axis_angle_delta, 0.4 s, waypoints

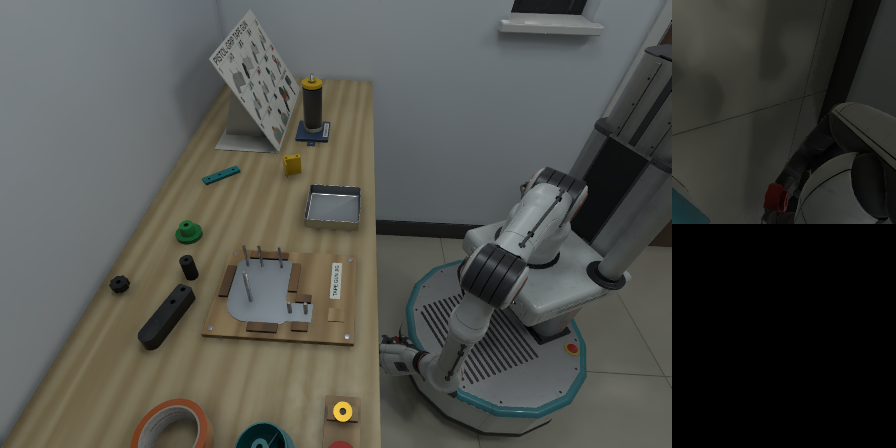R 386 -40 303, -39 -78 -49, 88 -16 -45, 12, tips 21 43 176, 22 89 178, 9 64 89, -14 61 79, -31 60 72. Base. Camera 815 475 1481, -26 -66 -70, -94 35 2

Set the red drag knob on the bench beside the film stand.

position: -3.7 1.0 9.5; rotation: 0.23 0.66 -0.72 14.5; gripper: 0.0; thumb: 0.2 2.2 -0.7; index: 0.3 -2.2 -0.7; middle: 0.0 0.0 0.0; ring: 0.0 0.0 0.0; little: 0.1 0.0 0.1
base: 0.0 0.0 0.0
